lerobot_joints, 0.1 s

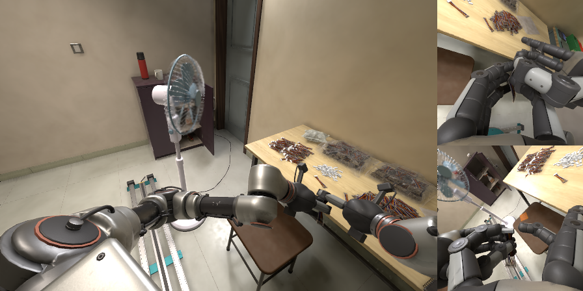R joints 130 8 -147 124 164 42 96, 598 -8 967, 61 67 -43, 46 -73 -50, 26, tips 0 -23 129, 23 99 132, 0 21 131, -23 99 132. L joints 41 28 -58 130 28 -70 157, 565 0 943, 56 -61 -56, -37 -79 48, 0, tips 0 6 143, 23 -1 145, 0 -8 147, -23 -1 145. Torso joints 635. Base. Camera 122 52 1384, 67 49 -55, 59 -81 0
{"right_j1.pos": 129.6, "right_j2.pos": 7.7, "right_j3.pos": -146.9, "right_j4.pos": 124.3, "right_j5.pos": 163.6, "right_j6.pos": 41.6, "right_j7.pos": 95.8, "right_grip.pos": 21, "right_thumb_x.pos": 0.0, "right_thumb_y.pos": -22.9, "right_thumb_z.pos": 128.9, "right_index_x.pos": 23.0, "right_index_y.pos": 99.2, "right_index_z.pos": 132.2, "right_middle_x.pos": 0.0, "right_middle_y.pos": 20.8, "right_middle_z.pos": 130.5, "right_ring_x.pos": -23.0, "right_ring_y.pos": 99.3, "right_ring_z.pos": 132.1, "left_j1.pos": 41.3, "left_j2.pos": 27.7, "left_j3.pos": -57.7, "left_j4.pos": 129.6, "left_j5.pos": 27.9, "left_j6.pos": -69.9, "left_j7.pos": 157.3, "left_grip.pos": 0, "left_thumb_x.pos": 0.0, "left_thumb_y.pos": 6.1, "left_thumb_z.pos": 143.3, "left_index_x.pos": 23.0, "left_index_y.pos": -1.1, "left_index_z.pos": 145.4, "left_middle_x.pos": 0.0, "left_middle_y.pos": -7.9, "left_middle_z.pos": 146.7, "left_ring_x.pos": -23.0, "left_ring_y.pos": -0.6, "left_ring_z.pos": 145.4, "t1.pos": 634.6, "forward.pos": 0.0, "left.pos": 0.0, "turn_left.pos": 0.0}

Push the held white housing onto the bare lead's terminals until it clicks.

{"right_j1.pos": 129.2, "right_j2.pos": 8.1, "right_j3.pos": -147.0, "right_j4.pos": 124.4, "right_j5.pos": 163.1, "right_j6.pos": 42.2, "right_j7.pos": 95.6, "right_grip.pos": 21, "right_thumb_x.pos": 0.0, "right_thumb_y.pos": -22.9, "right_thumb_z.pos": 128.7, "right_index_x.pos": 23.0, "right_index_y.pos": 103.6, "right_index_z.pos": 127.9, "right_middle_x.pos": 0.0, "right_middle_y.pos": 20.9, "right_middle_z.pos": 130.4, "right_ring_x.pos": -23.0, "right_ring_y.pos": 103.6, "right_ring_z.pos": 127.9, "left_j1.pos": 41.0, "left_j2.pos": 27.3, "left_j3.pos": -57.6, "left_j4.pos": 129.5, "left_j5.pos": 27.4, "left_j6.pos": -70.3, "left_j7.pos": 157.2, "left_grip.pos": 0, "left_thumb_x.pos": 0.0, "left_thumb_y.pos": -9.7, "left_thumb_z.pos": 134.7, "left_index_x.pos": 23.0, "left_index_y.pos": 2.4, "left_index_z.pos": 143.8, "left_middle_x.pos": 0.0, "left_middle_y.pos": 13.0, "left_middle_z.pos": 135.7, "left_ring_x.pos": -23.0, "left_ring_y.pos": 1.5, "left_ring_z.pos": 144.5, "t1.pos": 634.3, "forward.pos": 0.0, "left.pos": -0.2, "turn_left.pos": 0.0}
